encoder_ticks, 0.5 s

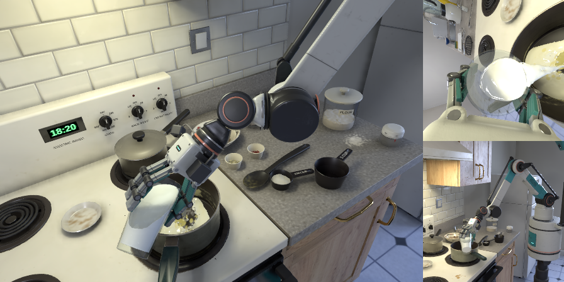R joints -9 49 149 34 47 -133, 794 227 169, 61 51 -61, -49 -36 -79, 82. Torso joints 291. Camera 554 569 589, 24 -79 -57, -97 -24 -7
1945,2610,3744,2439,2582,539,82,291

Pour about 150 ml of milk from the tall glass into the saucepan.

1957,2619,3757,2500,2576,513,72,291
